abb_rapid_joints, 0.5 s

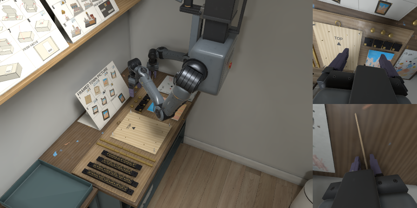R joints 27 16 13 50 -39 -78 -90, 539 -414 18, -1 0 -100, 94 34 -1, 31. L joints 19 -7 -32 95 11 -115 23, 463 11 203, 0 0 -100, 0 -100 0, 94. Torso joints 557. Base. Camera -240 1229 1370, 30 -67 -68, -90 -43 2
T_ROB_R: MoveAbsJ [26.7,15.5,12.7,50.2,-38.8,-77.6,-90.2], vmax, fine, tool0;
T_ROB_R: g_MoveTo 30.6;
T_ROB_L: MoveAbsJ [18.8,-6.6,-32.3,94.9,11.0,-114.7,22.6], vmax, fine, tool0;
T_ROB_L: g_MoveTo 94.0;
Set_torso [556.6];
Set_base [0.0,0.0,0.0];

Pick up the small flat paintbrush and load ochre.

T_ROB_R: MoveAbsJ [26.9,15.9,11.7,49.0,-37.8,-76.1,-90.3], vmax, fine, tool0;
T_ROB_R: g_MoveTo 0.2;
